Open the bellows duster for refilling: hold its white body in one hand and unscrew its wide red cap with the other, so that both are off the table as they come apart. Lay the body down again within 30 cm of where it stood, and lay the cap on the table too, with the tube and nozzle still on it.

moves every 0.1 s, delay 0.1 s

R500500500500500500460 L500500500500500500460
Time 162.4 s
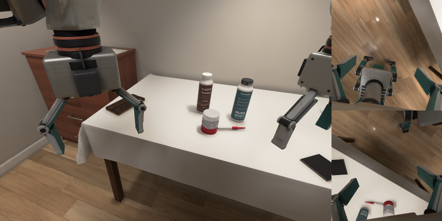C531 R576562325500600500409500459144e635487265 L467560318500600500591500542144e403505265

R499501504500501500500e501503506 L501501501501499498500
R497502511500503500500e502506516 L502502502502496495500
R494504522500507500500e499505526 L504504504504493491500
R491506533500510500500e493503535 L506506507505489486500
R488508544500512500500e489505545 L508507508506487482500
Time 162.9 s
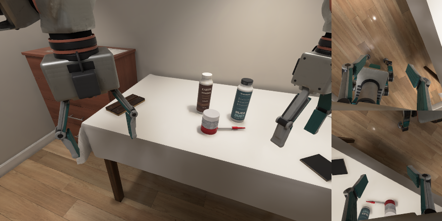C531 R574563330500600500407500464104e634488272 L468561319508600504588491547104e398509265

R485510554500513500500e482503551 L509509510506486480500
R483512562500513500500e476503554 L511511512505486480500
R482513566501513500500e474506556 L512511513504486479500
R483514567501513500500e472509554 L512511512504486479500
R482515566501513501500e473515554 L512510512503486478500
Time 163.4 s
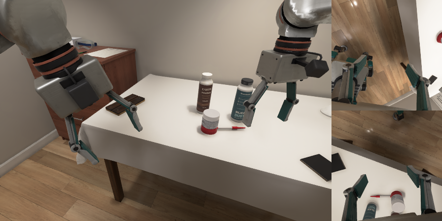C531 R568567354501600499402500481104e624489294 L473565324533593515570465562104e386526264

R483516566501513501500e473520553 L512511512502487478500
R482517566502513501500e474526552 L512511513502488478500
R483518566502513500500e471528550 L511511513501488478500
R483519566502514500500e469532549 L512511512501488477500
R483521566502514500500e467536548 L511510512500489477500
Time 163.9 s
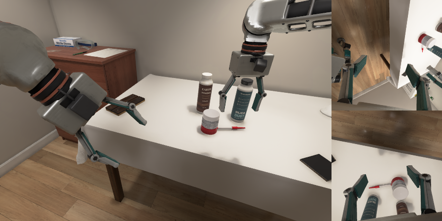C531 R560574381500600499400500500104e612498315 L477569329556579526544445571104e379545262

R483523565501513500500e465541546 L512510512500489476500
R483526563501513500500e463544544 L512510512499490476500
R483529561501513500500e458548541 L511511512498491476500
R485533555502513500500e460546535 L510510511498492476500
R488533545502513500500e465542527 L509507510498492476500
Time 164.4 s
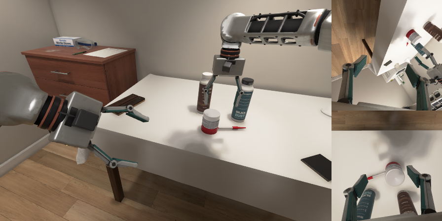C532 R554584405501600498402501519104e595516333 L482573333575558534514437576104e377566257

R492532531502512500500e474535519 L508506507497493478500
R494529519501510500500e485527511 L506506506497494482500
R496522511501507500500 L503504505498496487500
hold
hold
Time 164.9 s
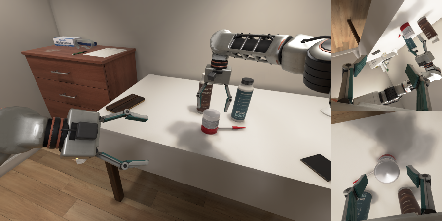C531 R551595414500600499405501532104e587527338 L484575336583540538494438578104e378581253

hold
hold
hold
hold
R500502500
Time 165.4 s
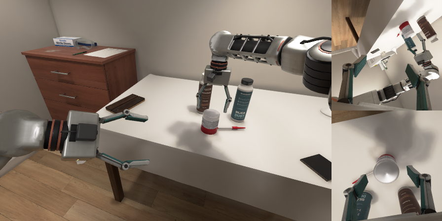C531 R551595414500600500405500532104e588527339 L484575336584539538493438578104e378582253

R502510502
R503520503
R503530503
R502536502
R501536501
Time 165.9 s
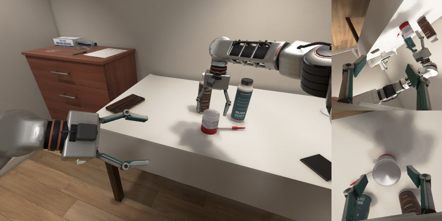C531 R552602415500600500405500532104e588529339 L484575336584539538493438578104e378582253

R501531501
R500522500
R500514500501500500460
R500507500501500500460
R500504500500500500460
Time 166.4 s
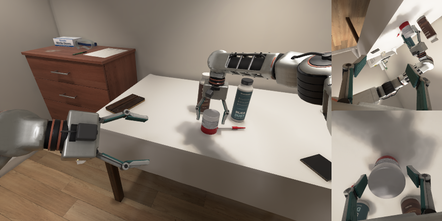C531 R552612415500600500405500532097e588534340 L484575336584539538493438578104e378582253

R500502500500500500469
hold
hold
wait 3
Le496492500
L501500500e489478500
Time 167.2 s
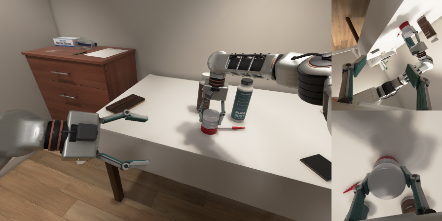C531 R552613415500600500405500532074e588534340 L484575336584539538493438578104e378582253

Le483465500
Le482457500
Le483454499
Le486452499
Le489453499
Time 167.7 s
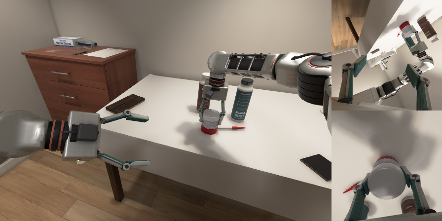C531 R552612415500600500405500532074e588534340 L485575336584539538493438578104e371566253

Le492454500
Le495455500
Le497457500
Le500459500
Le502462501
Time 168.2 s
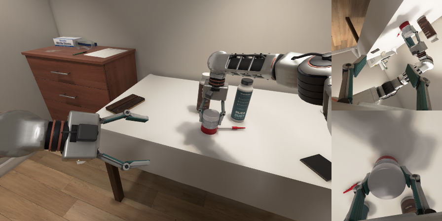C531 R552613415500600500405500532074e588534340 L485575336584539538493438578104e369548252

Le503465501
Le504467501
Le506469501
L499500501e506472500
Le506475500
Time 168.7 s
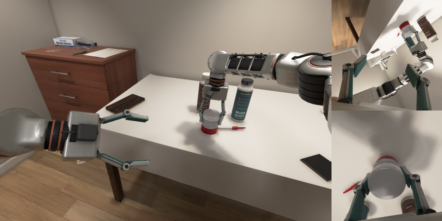C531 R552612415500600500405500532074e588534340 L485575336584539538493438578104e371535253

Le507477501
R500498500 L500501501499500498500
R500492500 L502502502499499494500
R499482499499500502500 L504504503498498488500
R497471497498501504500 L505506505497497482500e491555500
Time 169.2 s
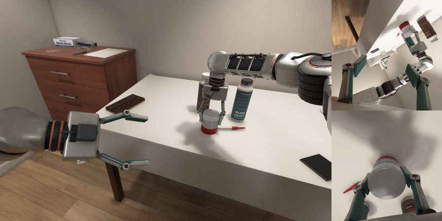C531 R552612415500600500405500532074e588533340 L485576337585537538491439579104e371534253

R495462492497502508500 L506508507496496478500e493571499
R491456485495504511500 L507511509496496476500
R487454477493505513500 L508512510495497475500
R483455470492505514500e524486489 L509513510495498475500
R481458465492504514500 L509512511495499475500
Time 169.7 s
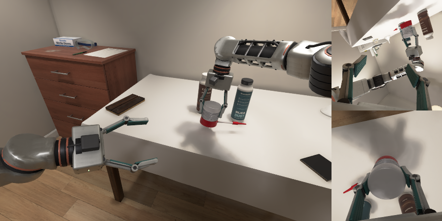C531 R549596410488599495407490536074e595526337 L488579340591512541470450581104e371564252

R480462461491504514500 L510513511495499475500
R478465458491504514500 L510512511496500475500
R476468456491505514500 L510512511496501475500
R474471454491505514500 L510511512496502474500
R474474454490505515500e530506487 L512510512495503475500
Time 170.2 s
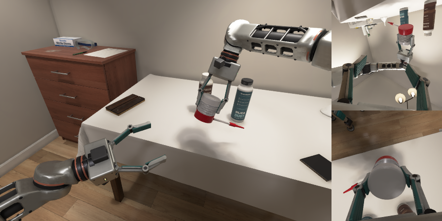C531 R541581394468594487413477543074e607522331 L492584344590484540457468584104e384594250

R473476453490504515500e530517489 L513509512495503475500
R473478452490504515500e529524491 L513507511496504475500
R472481452490504514500e526528492 L514505511496505475500
R471482451490504514500e524526491 L515503511497506475500
R471486455490503514500e520525492 L515501510497506476500
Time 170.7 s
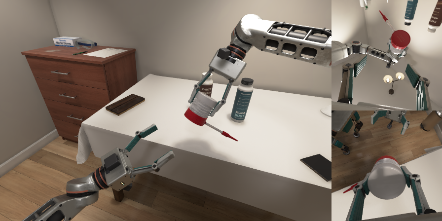C531 R529571375450584478422467552074e618530327 L497587349582456536455489588104e405609252

R473491460490503514500e517525493 L514500508497507477500
R477496468490503513500e513525495 L511497506497507479500
R481501477492503511500e510520496 L508497505498506483500
R487502486494502507500e506515498 L505497503499504488500
R493502493497501504500e503508499
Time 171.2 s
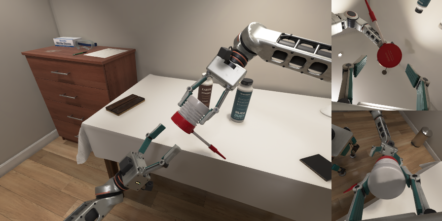C531 R520569361435570471430461560074e624539324 L501587352569434531462504593104e423611257

L501499500
hold
hold
hold
hold
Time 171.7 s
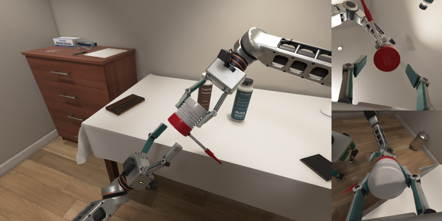C531 R519569360434568470432460561074e624540324 L502586352567432530464506593104e425611257

hold
Le498497502
Le496494504
Le493492506
L501499501
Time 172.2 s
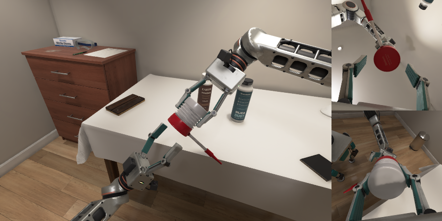C531 R519569360434568470432460561074e624540324 L502586352567432530464506593104e424610258

L505495503
L509490505
L514485506e506492509
L516483507e507490510
L516484507e507490510
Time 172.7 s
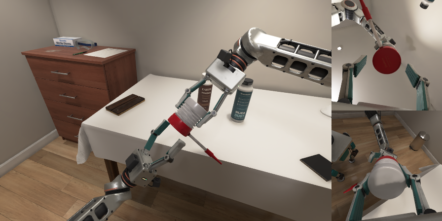C531 R519569360434568470431460561074e624540324 L506582354567432530464506593104e425607261

L512487506e505491508
L508491504e502492507
L505495502e501494505
Le500497503
hold
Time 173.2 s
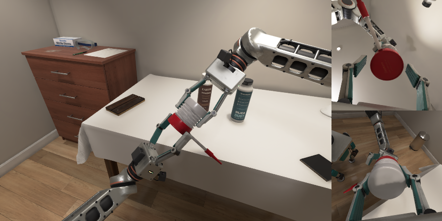C531 R519569360434568470432460561074e624540324 L509579356567432530464506593104e426604264

hold
L500500501500500500460
L500499501500500500460
L500499500500500500460
L500500500
L500500500500500500469
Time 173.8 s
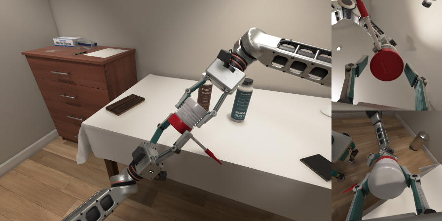C531 R519569360434568470431460561074e624540324 L509578356567432530464506593076e426604264

hold
hold
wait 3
R500500500505495503500 L500500500495505497500
R500500500510489505500 L500501500489511495500
R500500500520479509500 L500501500480521491500
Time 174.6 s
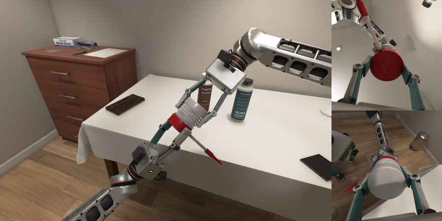C531 R519569360434568470430458558074e624540324 L509579356567432530466509594075e426604264

R499500499528471513500e500500500 L499501499472529487500
R500500499537462517500 L499501499464537484500
R500499499542456520500e500498500 L499501499458543481500
R500499500545453521500 L499500500455547480500e491485509
R500500501546452521500e500500500 L499501500453549479500
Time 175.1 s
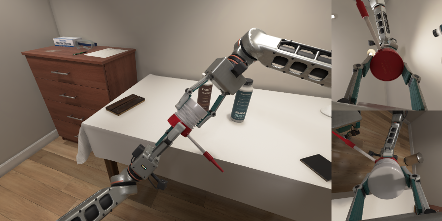C531 R519569360433568470430429492074e624540324 L509579356566432531520555581075e424601266

R500499500547451522500 L499501500453549479500
R500499500547451522500e500499500 L500501499452549479500
R500499500548450522500 L499501499453549479500
R500500500548451522500e499497500 L499501499453550479500e497482510
R500500500548451522500 L499501499453550479500
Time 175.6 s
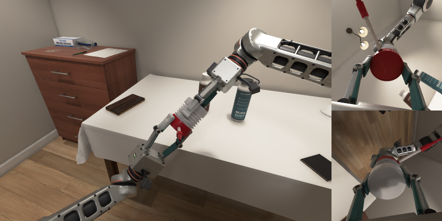C531 R519569359433568470485448416074e624540324 L509579355566432531572570502075e422594269

R501499500548451522500e499496500 L500500499453550479500
R501499500548451521500 L500500499452550479500
R500500501548451521500e498497501 L499501500452550479500
R500500501548451521500 L499501500452550479500
R500500500548451521500e499499500 L499501500453549479500e501483509
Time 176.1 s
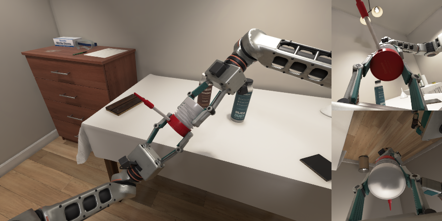C531 R518569360433568470553516417074e624540324 L509579356566432531557519420075e422588273

R501500500548451521500 L499500500453549479500
R501500500549451521500e500498500 L499501500452549479500
R501499500549451522500 L499500500452549479500
R500499500547452521500e500496499 L499500500453548479500
R500500500541458518500 L499500500459541482500
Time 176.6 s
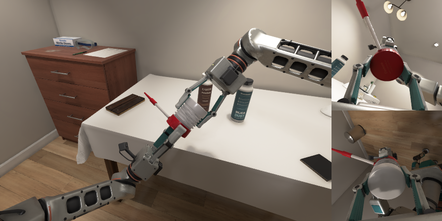C531 R519569360433568470572569495074e624541324 L509579355567432530490452413075e423582276

R500500500532467514500 L499501500468532485500
R500500500520479509500 L497503499480520491500
L496505498
R500500500
L497502499499501499500
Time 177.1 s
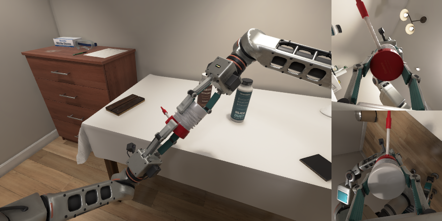C531 R518570360434568469558573536074e624541325 L507581355567432530460433438075e423581276

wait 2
L500500500
hold
R502499500 L499501500
R504496502 L497502499
R509492505500502498500e501503500 L495505498
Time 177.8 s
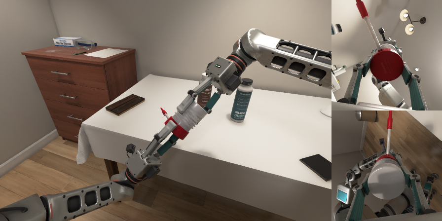C531 R519569360433568469558573536074e624541325 L507581355566432530459433438075e423581276

R514489509499504495500e499503501 L492507497e494500500
R519490515497507490500e495499504 L491509496
R523492523496510486500e491491506 L491510495
R525497531495512483500e486484508 L491509495
R527503538496514481500e483476508 L492508496
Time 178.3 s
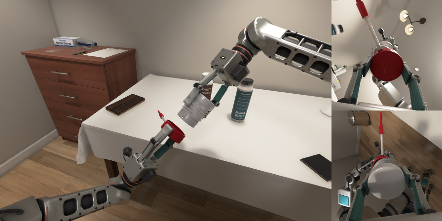C531 R526565367440575473570566527074e622539326 L504584353566432531459433438075e421582276

R528509544496516480500e480477509 L494506498
R528513546497517480500e477480511
R527518547498517480500e475485512
R525523547499517480500e474491513
R524525546499518481500
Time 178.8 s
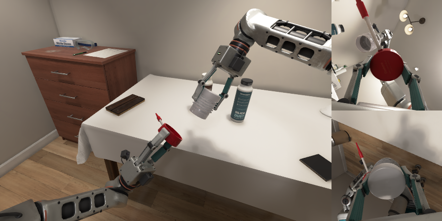C531 R536570383455587479588547508074e615533330 L502586353566432531459433438075e420583275

R523527545500518481500
R522529544501519482500
R521532542502519482500
R520536540503519482500
R519540538504519483500
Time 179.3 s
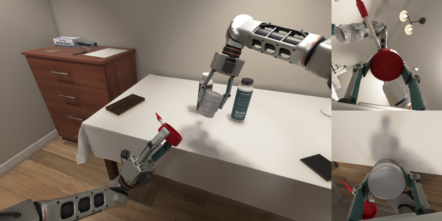C531 R546582402476596489596521481074e600530336 L502586352566432531459433438075e420582275

R517543535504519483500
R514546531505520484500
R511548524505518485500
R508547517506515488500
R505543510504510491500
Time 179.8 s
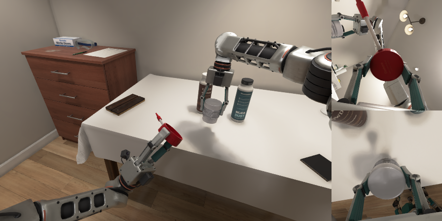C531 R552600414496600497591502458074e591534339 L502586352566432531459433438075e420582275

R502536505
R500530502501502498500e499516502
R500524501
R500517500
hold
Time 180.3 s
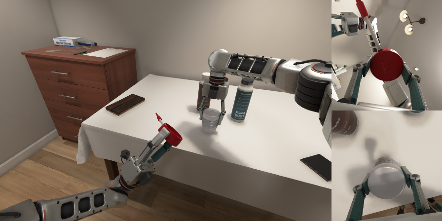C531 R552613415500600500588500453074e590540340 L502586352566432531459433438075e420582275

hold
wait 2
R500500500500501500530
hold
R500499500
R500498500
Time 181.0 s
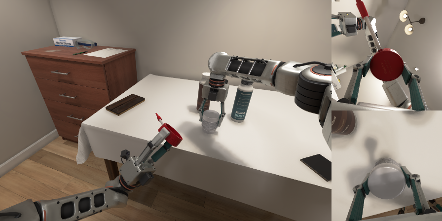C531 R552613415500600500588500453086e590540340 L502586352566432530459433438075e420582275

R500491500
R500483500
R500472500
R499462498
R495451492499499503500
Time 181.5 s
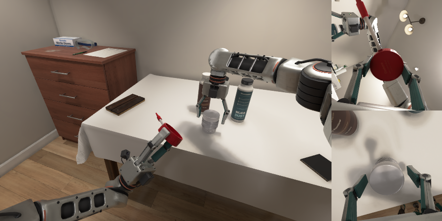C531 R552609415500600500588500453104e590538340 L502586352566432530459433438075e420582275

R490445482497498506500
R483446469495497511500
R477451458493496515500
R472459450492495518500
R469464445492495519500e537496485
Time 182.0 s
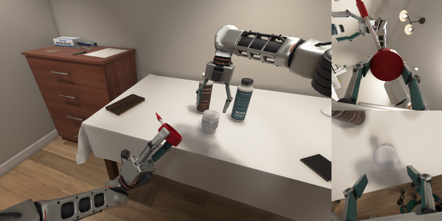C531 R546587405488599495589509455104e599528336 L502586352566432530459433438075e420583275

R467469442492494520500
R466473441492495520500
R464477440492495521500
R462481440492495521500
R460485440492495521500
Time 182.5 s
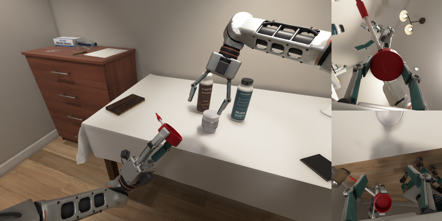C531 R535576385465593486588527460104e611528330 L502586352566432530459433438075e420583275

R459490442492495521500
R460497448492495521500e519521492
R463503457493496520500
R470508469494497518500
R477510480495498515500e509513496
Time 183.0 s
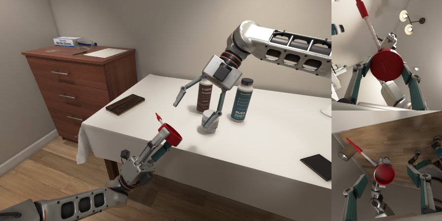C531 R519572363443578474580546462104e620534326 L502586353566432530459433438075e420583275

R486508489e504505498
hold
hold
hold
R500501500
